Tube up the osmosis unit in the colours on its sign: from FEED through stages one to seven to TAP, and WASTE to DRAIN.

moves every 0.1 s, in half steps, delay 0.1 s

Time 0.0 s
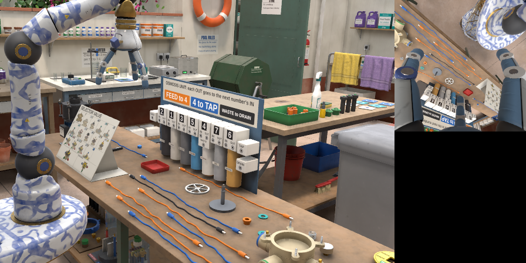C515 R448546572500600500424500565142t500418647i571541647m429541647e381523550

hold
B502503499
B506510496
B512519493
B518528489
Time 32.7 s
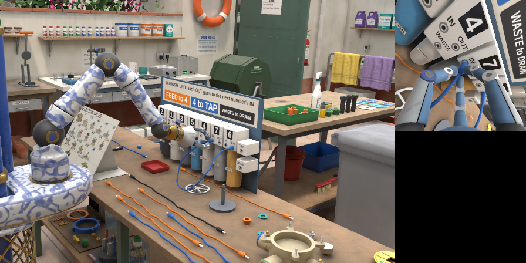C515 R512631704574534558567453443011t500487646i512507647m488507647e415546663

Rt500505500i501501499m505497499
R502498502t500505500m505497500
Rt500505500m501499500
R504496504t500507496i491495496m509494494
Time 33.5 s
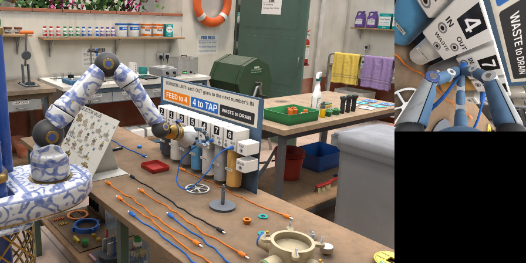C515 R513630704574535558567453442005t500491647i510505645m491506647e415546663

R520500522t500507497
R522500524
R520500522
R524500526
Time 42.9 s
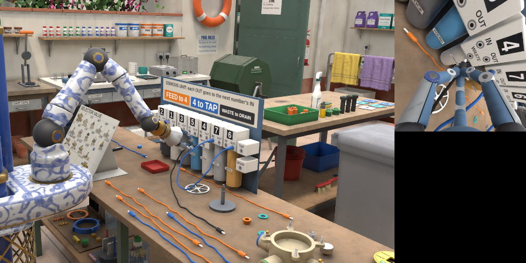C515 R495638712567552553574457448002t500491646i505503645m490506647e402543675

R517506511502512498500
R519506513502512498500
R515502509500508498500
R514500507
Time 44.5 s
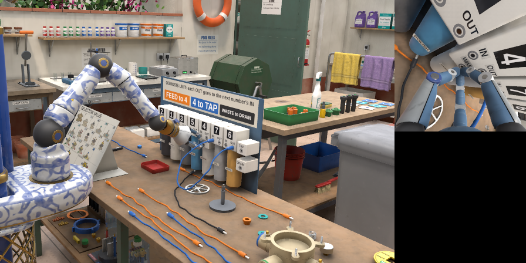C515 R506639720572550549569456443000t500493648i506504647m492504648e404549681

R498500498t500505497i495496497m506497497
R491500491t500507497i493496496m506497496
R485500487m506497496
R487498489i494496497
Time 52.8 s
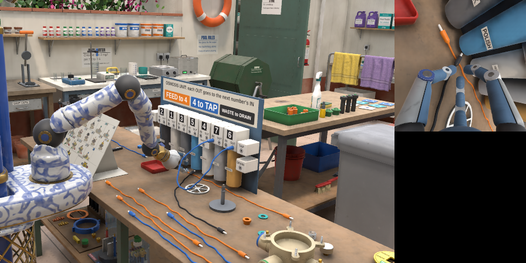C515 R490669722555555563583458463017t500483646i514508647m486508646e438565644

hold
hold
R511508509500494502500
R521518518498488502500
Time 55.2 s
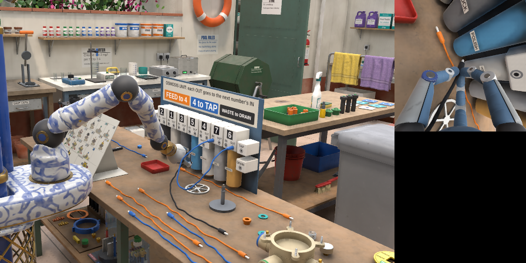C515 R492659720546556569588459476004t500489645i507504645m491506646e436562631

hold
hold
R498490498502504498500
R498480494504508496500
R495470490507514492500
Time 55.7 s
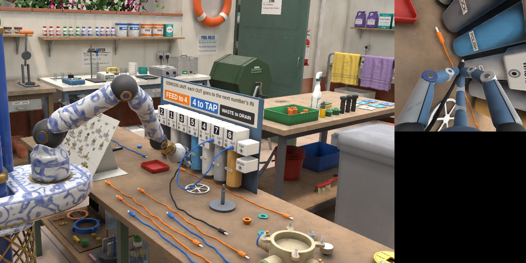C515 R492658719547555569587458473004t500489645i507504645m491506646e435560631

R495464488509518491500
R493456487511524489500
R495452484513526487500
R501454484513528485500
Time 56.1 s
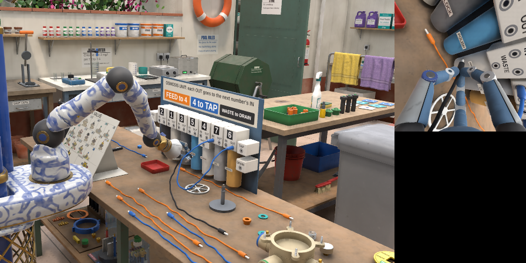C515 R491649716560547564579455458004t500489645i507504645m491506646e429552636

R509462485513528485500
R515470489511524487500
R517478489509520491500
R513484491509514493500
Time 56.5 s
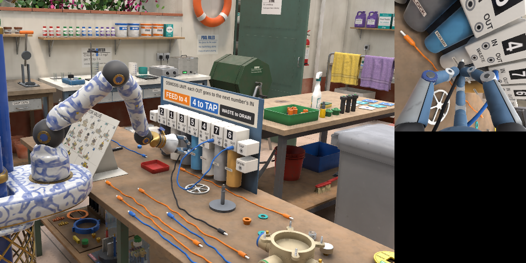C515 R494642713575535556565452441004t500489645i507504645m491506646e427550640

R508490495506510494500
R506494498
R502498500500502498500
hold
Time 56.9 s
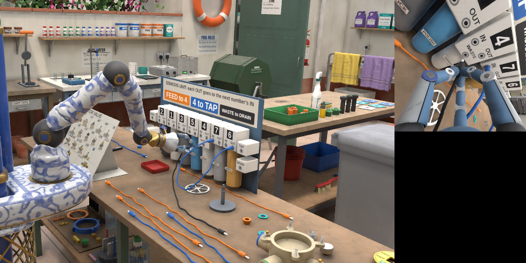C515 R496639712580531552560453436004t500489645i507504645m491506646e428551641

hold
R508496507500504500500
R513494515500506500500
R513496517
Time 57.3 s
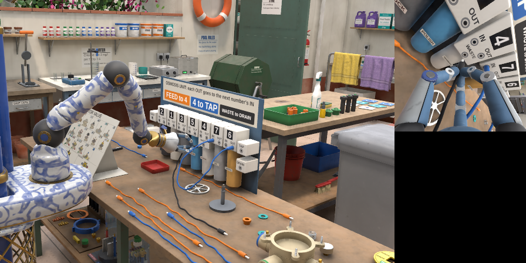C515 R497639713581530550559452435004t500489645i507504645m491506646e428551643

R513498511
R512498507
R509498509
R509498509
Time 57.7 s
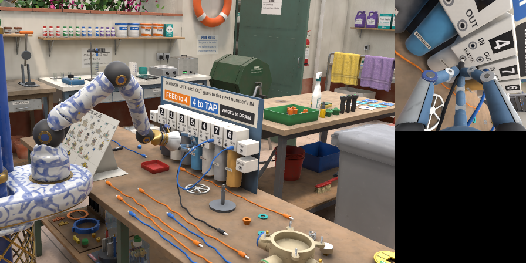C515 R499639715581530550558452434004t500489645i507504645m491506646e428552644

R510498507
R511498509
R511498511
R513498511
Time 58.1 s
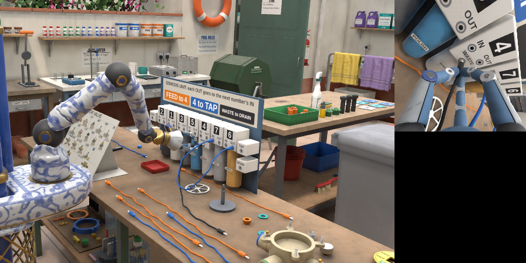C515 R501639717581530550558452434004t500489645i507504644m491506646e429552645

R515500513
R517498513
R521498518
R523500520
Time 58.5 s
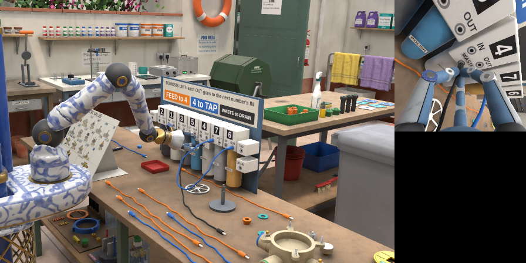C515 R503638718581531550558452434004t500489645i506504644m490506645e429553645

R523500520
hold
R515498513
hold
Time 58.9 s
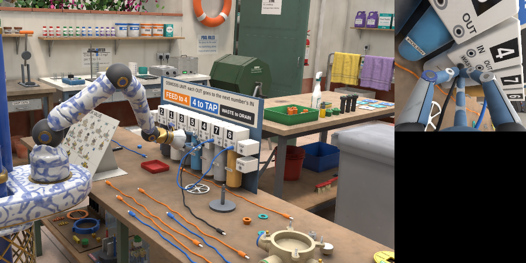C515 R504638719581531549558452434005t500489645i505503643m488508646e430554646

hold
R506500504
R498500498502500498500
R492500493t500501500i502501501m505496498
R489500491t500497501i506503502m500498499
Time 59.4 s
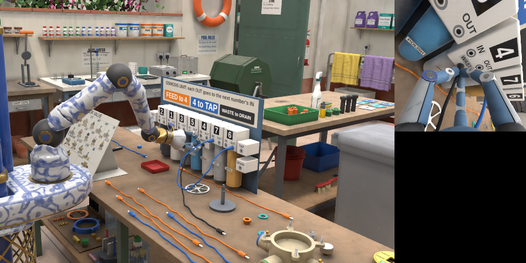C515 R504638719581530550558452434005t500489645i505503644m489508646e429553645

R489494489t500494501i509505502m496500500
R489486491i508504502m495501501
R485472489
R479458484500502502500
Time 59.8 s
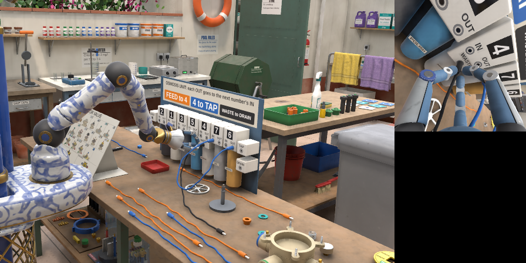C515 R501636717581530550558453434016t500484646i514508646m486508646e427550644

R470440476502506504500
R462426467503510508500
R455424455509518517500
R454430446514528523500
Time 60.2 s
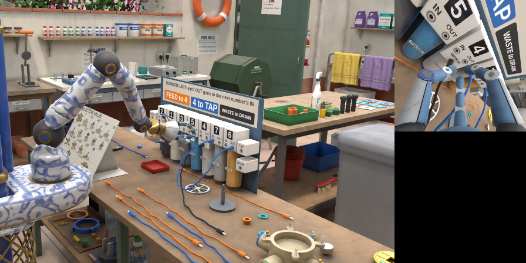C515 R494623711582533546556457430018t500483646i515508646m485508647e410536641

R463448437520536528500
R473466434524540530500
R485482429528544528500
R493494425532544526500
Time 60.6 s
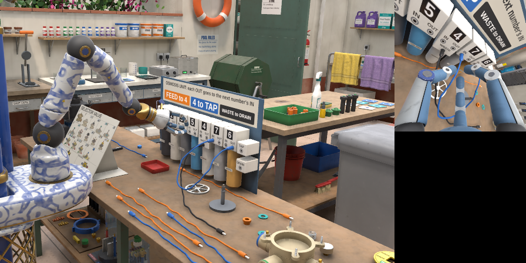C515 R487614697585544530542479412018t500483646i515508646m485508647e391527639

R502504424532544522500
R508510424533546518500
R512516425533546516500
R514520423535546513500
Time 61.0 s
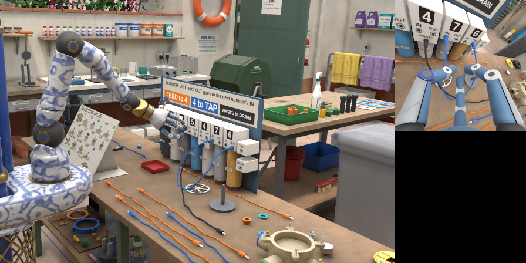C515 R488615681585552514513506401018t500483646i515508646m485508647e387526638

R516524423533546508500
R520526423534548506500
R522530423534548504500
R524530426532548500500
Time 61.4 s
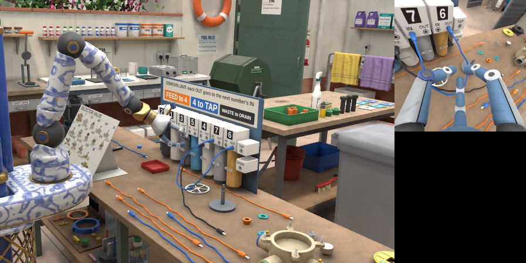C515 R492620664583555499478531408018t500483646i515508646m485508647e391527636

R526532426530548498500
R528532426530548496500e548520477
R527534428530548496500
R527536428529548494500
